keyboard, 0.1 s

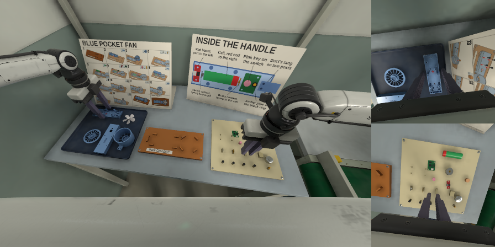R 235 445 184, 0 100 0, 99 -1 -14, 16. L -407 473 407, 0 100 0, 11 0 99, 54. Base. Head 0 55. Camera 495, 0 82 57, 100 0 0

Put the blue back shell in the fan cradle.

L> x21
